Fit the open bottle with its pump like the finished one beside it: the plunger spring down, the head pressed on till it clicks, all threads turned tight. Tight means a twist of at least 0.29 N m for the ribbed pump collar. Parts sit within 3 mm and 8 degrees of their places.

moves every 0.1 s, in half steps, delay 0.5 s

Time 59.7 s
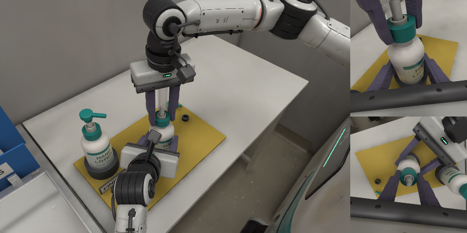C547 R495611348500600500404500471042e564551377 L496634353517550585598500480067e488619223

R500504500500604500500
R499504502500606500500
R499504502500606500500
R499504502500604500500
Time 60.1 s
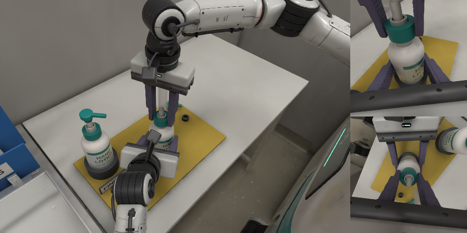C547 R495611348500600500407500538042e564549376 L496634353517550585598500480067e488619223

R499504502502604501500
R499504502502604501500
R499504502500604500500
R500504503500604500500
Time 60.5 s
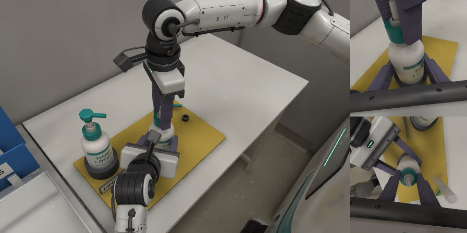C547 R495611348500600500460500592042e564548376 L496634353517550585598500480067e488619223

R499504502502604501500
R499504502500604500500
R499504502500604500500
R500504503501604498500e501482493
